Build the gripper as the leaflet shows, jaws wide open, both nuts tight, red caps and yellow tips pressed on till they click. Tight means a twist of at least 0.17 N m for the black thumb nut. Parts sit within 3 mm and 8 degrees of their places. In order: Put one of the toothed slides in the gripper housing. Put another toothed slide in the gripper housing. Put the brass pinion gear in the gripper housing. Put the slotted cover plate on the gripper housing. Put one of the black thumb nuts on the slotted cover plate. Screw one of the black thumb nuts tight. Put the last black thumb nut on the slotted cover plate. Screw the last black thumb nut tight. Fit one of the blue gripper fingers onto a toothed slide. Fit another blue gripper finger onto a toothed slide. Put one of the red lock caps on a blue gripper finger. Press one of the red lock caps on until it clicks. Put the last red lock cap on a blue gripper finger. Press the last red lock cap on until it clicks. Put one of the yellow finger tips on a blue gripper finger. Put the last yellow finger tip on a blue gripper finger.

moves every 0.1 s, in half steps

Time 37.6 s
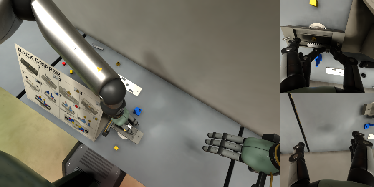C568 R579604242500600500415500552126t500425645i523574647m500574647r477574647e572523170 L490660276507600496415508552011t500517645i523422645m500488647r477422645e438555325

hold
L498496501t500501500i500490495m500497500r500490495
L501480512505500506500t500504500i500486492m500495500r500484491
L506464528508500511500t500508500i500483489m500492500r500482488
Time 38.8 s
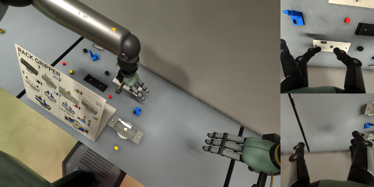C568 R579604242500600500415500552126t500425645i523574647m500574647r477574647e572523170 L498657322501600503414500550034t500527645i523397629m500475647r477399631e432548328

L453508609503498498500
L441506605
L429508599
L424506593503498498500
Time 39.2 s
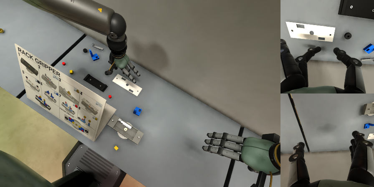C568 R579604242500600500415500552126t500425645i523574647m500574647r477574647e572523170 L486659345502600504413500550034t500527645i523397629m500475647r477399630e420549333

L422506590e445498516
L420506591
L421506592502498499500e445514513
L420508591504498499500e453526510
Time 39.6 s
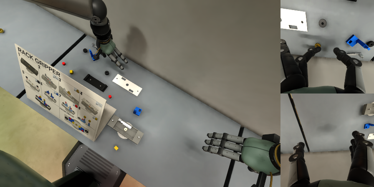C568 R579604242500600500415500552126t500425645i523574647m500574647r477574647e572524170 L469661365504600505413501549034t500527645i523397629m500475647r477399630e407550336

R497498500 L419508592504498499500e456526508
L419506592e463526507
L422506587502498499500
L429506579
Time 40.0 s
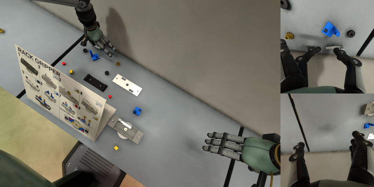C568 R579604242500600500415500552126t500425645i523574647m500574647r477574647e572524170 L454662383504600507412501548034t500527645i523397629m500475647r477399630e398554337

L443506561503498500500e494530499
L464502542
L480500520
hold
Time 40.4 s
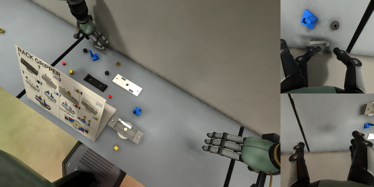C568 R579604242500600500415500552126t500425645i523574647m500574647r477574647e572524170 L443664395504600507412500547034t500527645i523397629m500475647r477399630e397558337

hold
hold
hold
hold
L500500497
